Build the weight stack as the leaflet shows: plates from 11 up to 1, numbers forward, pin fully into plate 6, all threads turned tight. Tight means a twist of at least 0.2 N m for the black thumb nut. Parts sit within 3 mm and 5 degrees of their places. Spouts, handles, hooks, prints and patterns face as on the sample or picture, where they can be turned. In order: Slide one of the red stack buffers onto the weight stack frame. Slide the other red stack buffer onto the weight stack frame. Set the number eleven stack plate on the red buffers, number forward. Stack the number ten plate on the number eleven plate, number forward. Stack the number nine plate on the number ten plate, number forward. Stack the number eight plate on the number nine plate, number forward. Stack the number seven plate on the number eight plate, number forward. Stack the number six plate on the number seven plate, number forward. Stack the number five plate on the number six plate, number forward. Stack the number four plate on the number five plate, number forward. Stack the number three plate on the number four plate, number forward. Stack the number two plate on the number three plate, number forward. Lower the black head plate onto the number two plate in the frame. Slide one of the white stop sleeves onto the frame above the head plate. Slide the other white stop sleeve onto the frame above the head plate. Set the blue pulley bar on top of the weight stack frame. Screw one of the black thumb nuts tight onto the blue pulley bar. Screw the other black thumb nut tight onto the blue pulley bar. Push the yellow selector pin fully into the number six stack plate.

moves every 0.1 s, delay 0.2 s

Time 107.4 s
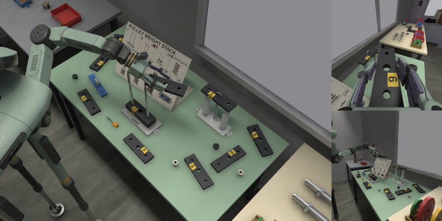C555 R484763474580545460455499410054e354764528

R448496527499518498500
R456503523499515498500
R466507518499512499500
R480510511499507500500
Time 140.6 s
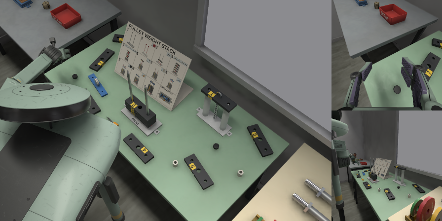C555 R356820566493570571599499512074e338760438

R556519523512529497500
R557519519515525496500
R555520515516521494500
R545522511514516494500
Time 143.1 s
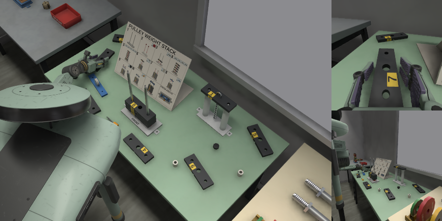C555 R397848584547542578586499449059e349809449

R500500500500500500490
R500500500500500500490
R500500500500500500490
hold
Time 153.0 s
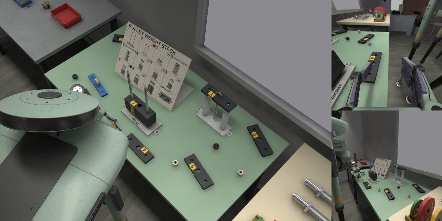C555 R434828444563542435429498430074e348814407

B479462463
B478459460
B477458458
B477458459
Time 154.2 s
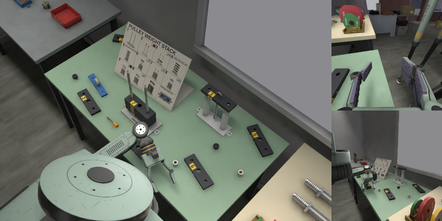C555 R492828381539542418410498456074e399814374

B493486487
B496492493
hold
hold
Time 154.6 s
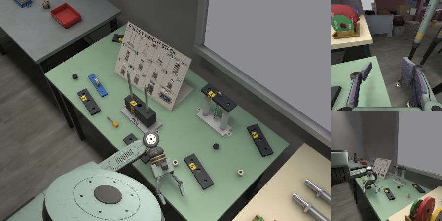C555 R498828372536542417408498460074e405814369

hold
hold
hold
R502492502
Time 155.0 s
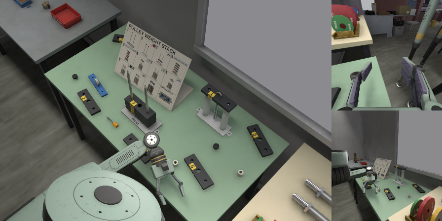C555 R498828372536542417408498460074e404814369

R504485506
R511486515499499500500
R519493525498499499500
R527503536498498499500
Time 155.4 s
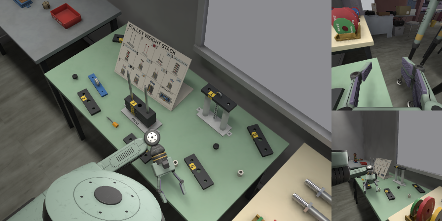C555 R500823375536542417409498460074e406812373

R532510544499497499500
R535514549500496500500e534497535
R534515550502496501500e534494533
R531515552503496501500e535493531
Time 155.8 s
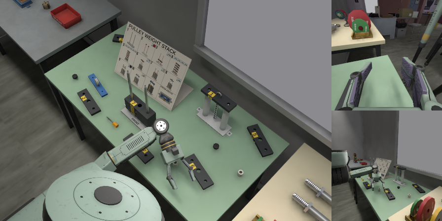C555 R512826392539540417410498457074e418812386

R526515549502496500500e534495526
R519517540e528496519
R514520529501498500500e522500512
R507520516
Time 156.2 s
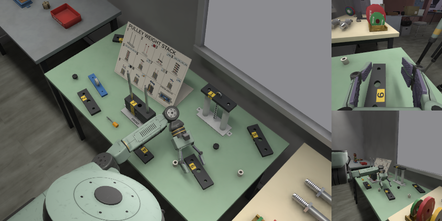C555 R523832411542541419412499453074e433809398

R502516506
R500509502501499500500
hold
hold
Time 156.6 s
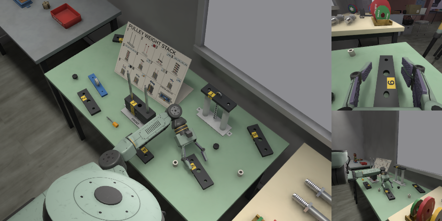C555 R525839416543542420412499452074e437811399

hold
R501510498
R502519496
R503523494
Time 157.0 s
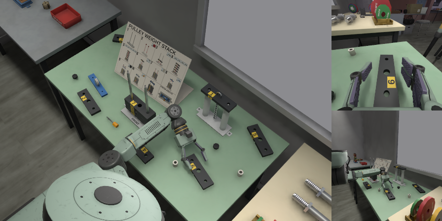C555 R525840416543543420412499452074e437811399

R503519495
R502513497
R501506499
hold
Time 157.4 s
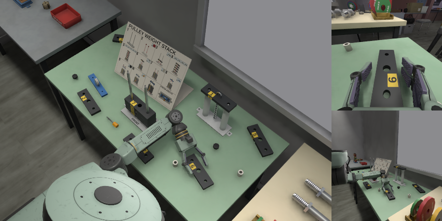C555 R526848414543542420412499452074e438815398

hold
R500500500500500500460
R500500500500500500460
R500500500500500500460
R500500500500500500460
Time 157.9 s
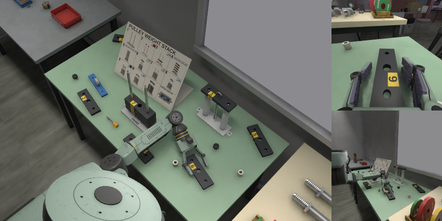C555 R527848414543542420412499452071e438815397

R500500500500500500460
R500500500500499500490
R500500500500499500490
R500500500500500500490
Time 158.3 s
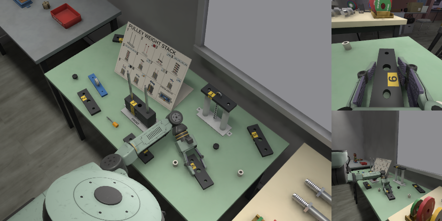C555 R527848414543542420412499452054e437815397

hold
hold
hold
hold
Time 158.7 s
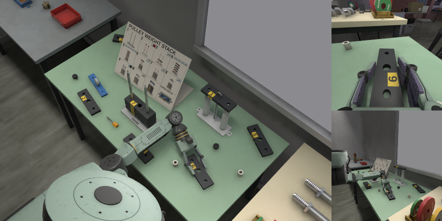C555 R527848414544542421413499451054e437815397

R500490500
R500479500
R499464500
R496454501
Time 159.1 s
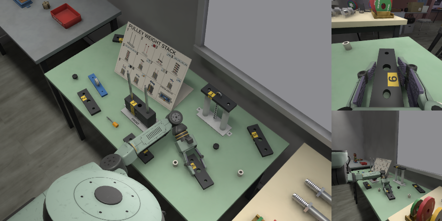C555 R527845414543543421413499452054e437814398

R493446504499499500500
R490439505499498499500e487473504
R487437505499497499500e486471503
R485436505499497499500e487471502
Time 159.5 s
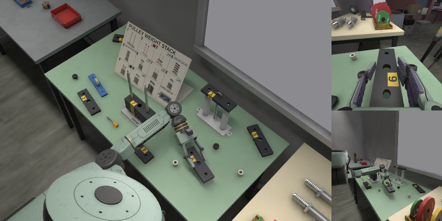C555 R524825415544543421413498450054e433805400

R485438505499497499500e488471501
R485438505500497499500
R485438505500496500500
R486438505499496500500
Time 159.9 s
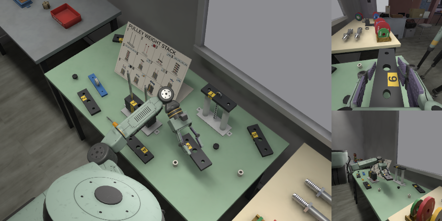C555 R518799417548543424416499446054e427793400

R486440505499497499500e495470500
R487444505499498499500e497469500
R489452504499498499500e498474501
R491461502499498499500
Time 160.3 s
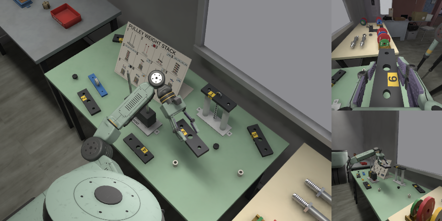C555 R512774419551543426418499443054e425780400

R494473502
R496481501500499500500
hold
R500496500
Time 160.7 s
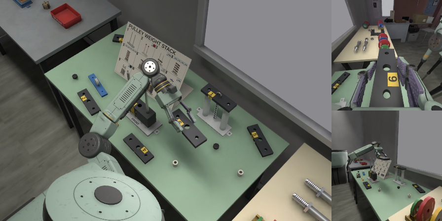C555 R509762420553543427419499441054e425773400

R500498500
R500498500499500499500
R499498500
B501503500
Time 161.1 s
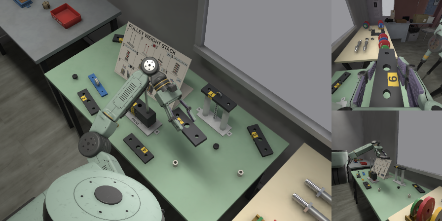C555 R510762420553543427419499441054e425773400

B502508500
B503514500
B505519500
B506525500
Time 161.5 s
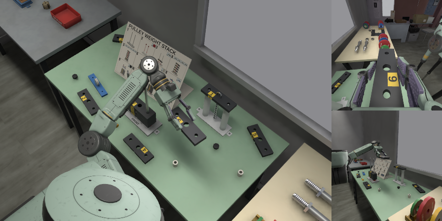C555 R508762422553543427420499441054e424773403

B507529500
B508533500
B509536500
B510539499
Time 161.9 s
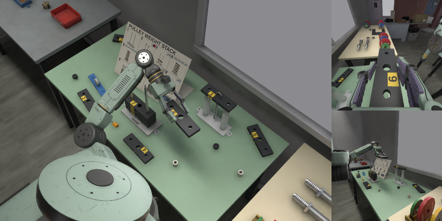C555 R502762433553543427420499441054e418773413

B510541499
B511544500
B511545500
B511543500
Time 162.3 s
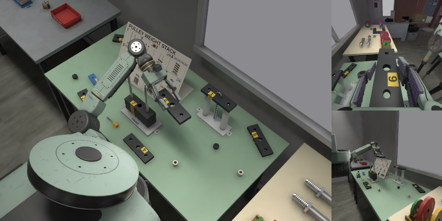C555 R494762448553543427419499441054e409773429

B511543499
B510541500
B509539500
B509536500
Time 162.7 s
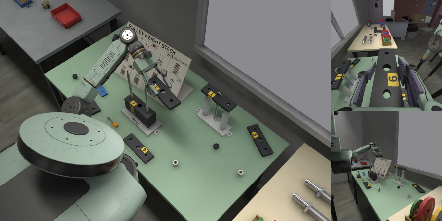C555 R484762464553543427419499441054e400773445

B508533499
B507528500
B506524500
B505519500
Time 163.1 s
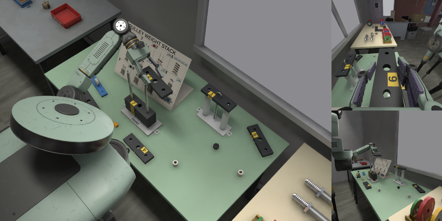C555 R477762477553543427419499441054e393773457

B504513499
B502507500
hold
hold
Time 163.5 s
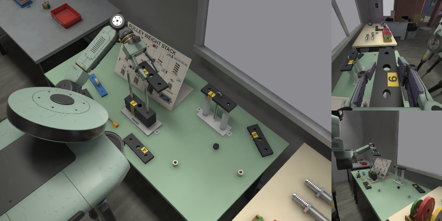C555 R475762482553543427419499441054e390773463

hold
hold
hold
R496493501
R491490502500498500500
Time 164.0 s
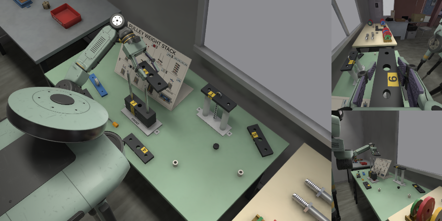C555 R475762482553543427419499441054e390773463

R479496505500495499500
R469505509499492499500
R464508513499492499500
R466506514499494500500
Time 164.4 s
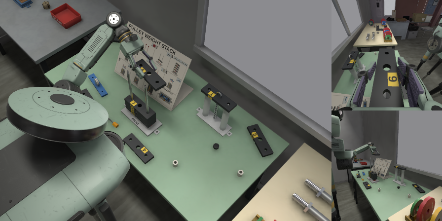C555 R469761483557543430422499437054e385774459

R476508510e490503491
R488510506
R496507502500500500500
R499501500
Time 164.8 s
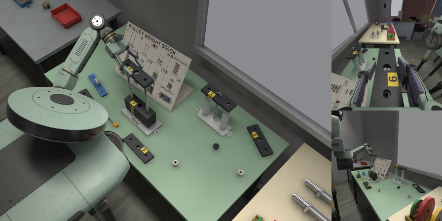C555 R457765488562542434427499431054e381776456

hold
hold
hold
hold
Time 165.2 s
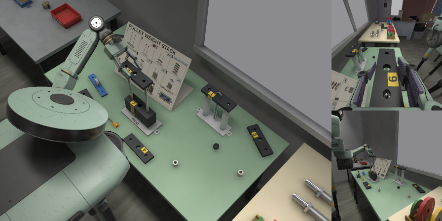C555 R457767488562543434427499431054e380777456

hold
R500497499
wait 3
R500504498
R502510497
R502513498
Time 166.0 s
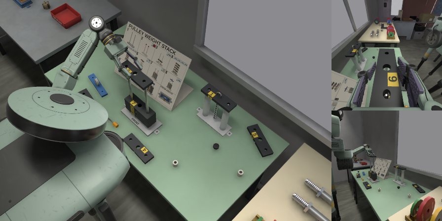C555 R457767488562543434427499431054e380777455

R500513500
R499514500
R499515500
R500523500e497512496
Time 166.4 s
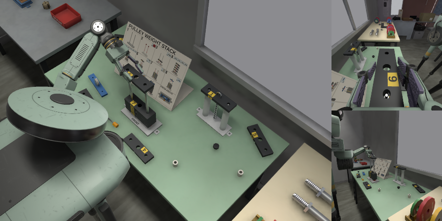C555 R457774487562543434427499431054e379782455

R499533500e496518494
R499541500e497524493
R499546500e497525492
R500548500e495516491
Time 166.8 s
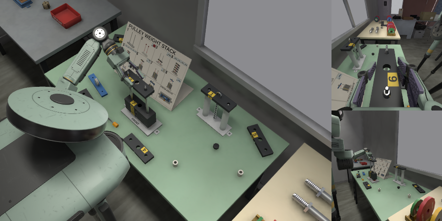C555 R457785487562543434427499431054e378789452

R499549500e495514491
R499544500e498515493
R499541501e501518495
R499532500
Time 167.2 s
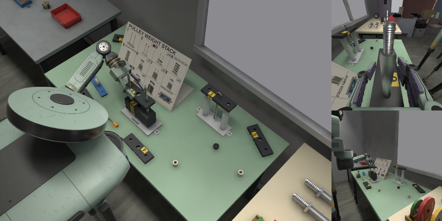C555 R457806487562543434427499431054e377797449

R499522500
R500512500
R499507500
R500503500
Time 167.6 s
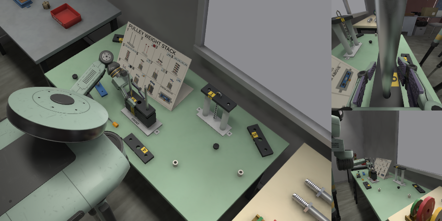C555 R457819487562543434427499431054e378802448

hold
hold
R500502500500500500513
hold
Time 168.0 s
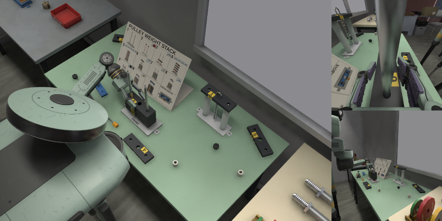C555 R457820487562543434427499431054e378802448

hold
hold
hold
hold
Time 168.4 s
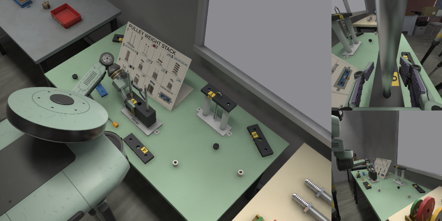C555 R457821488562543434427499431067e378803448

R496496503
R491490509e499487504
R485483515500500500507e500478508
R482480519e500470509
R485474516501500500500e500467509
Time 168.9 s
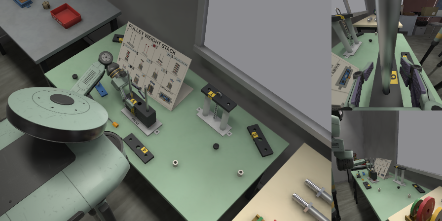C555 R455818490562543434427499431067e378798450

R493465509502501502500e499467505
R502455497504502503500
R511446488505503505500
R516442481506503505500
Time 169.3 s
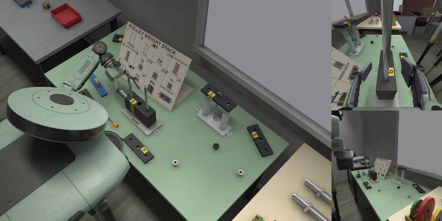C555 R450806495561545434427499432074e377785453

R520442478506503505500e500460500
R523445476506503505500e502459499
R527446473507504506500e507458501
R533452471508504506500e511461502
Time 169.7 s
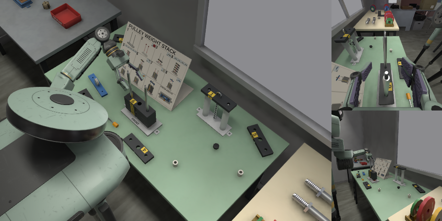C555 R457782487554555436424499435074e377768452

R538460469509504506500e516459503
R546470467510505507500e522461506
R550483467510506508500e528470511
R554497468511506508500e533477515
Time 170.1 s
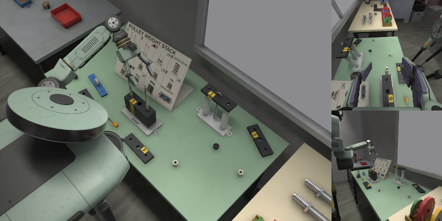C555 R471763475544568441420500440074e384751454

R555510470512506507500e534480514
R555520472511506506500e538484516
R553527475511505506500e542498521
R553532478511505506500e547507524
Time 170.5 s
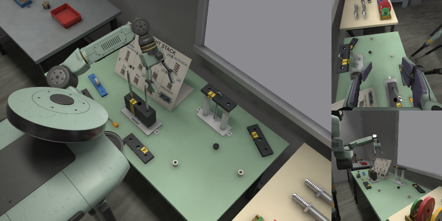C555 R494763461530582450415499447074e399742460

R554534480511505505500e553511524
R553534484510504504500e555511520
R554536485509504504500e558505514
R556537489509504504500
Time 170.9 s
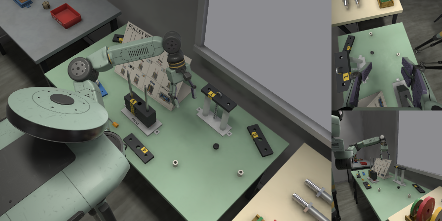C555 R516776452519590462411499454074e420745469

R555536492509504503500
R554537494509503503500
R556539497509503503500
R556538499509503502500
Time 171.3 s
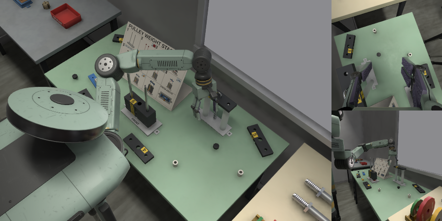C555 R539790447511595472409499460074e446745471

R554538502508503502500
R554538504507502502500
R556539506507502502500
R554539507507502501500
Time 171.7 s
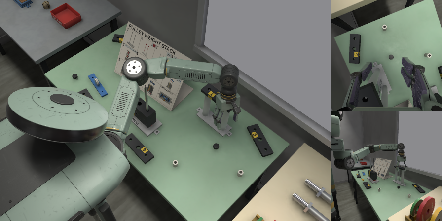C555 R562806447506598483407499464074e472750466

R554540508507503501500
R553542508507503501500
R551542508507502501500
R544540507507501501500
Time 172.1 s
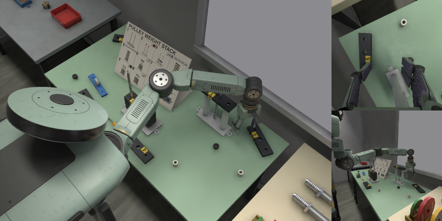C555 R585821449502600491405499468074e496760455

R535535506506501501500
R524529505504501500500
R512522505
R505515505502500500500
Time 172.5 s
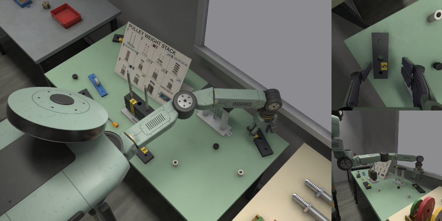C555 R602836450500600498405499470074e514771437

R502507503
hold
hold
hold
